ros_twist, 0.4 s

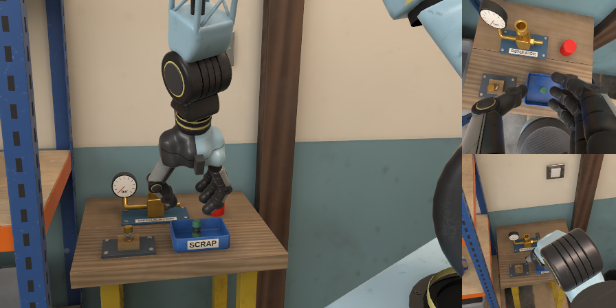R 647 -103 100, 39 -23 -89, -41 -91 6, 42, tips 0 -34 176, 30 31 178, 0 32 178, -30 31 178. Camera -7 376 398, 72 -65 -25, -66 -75 3

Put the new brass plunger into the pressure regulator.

twist: {linear: {x: 0.074, y: 0.168, z: 0.003}, angular: {x: -0.01, y: -0.03, z: 0.64}}
gripper: {position: 0.042}
thumb: {thumb_x: 0.000, thumb_y: 0.000, thumb_z: 0.000}
index: {index_x: 0.000, index_y: 0.000, index_z: 0.000}
middle: {middle_x: 0.000, middle_y: 0.000, middle_z: 0.000}
ring: {ring_x: 0.000, ring_y: 0.000, ring_z: 0.000}
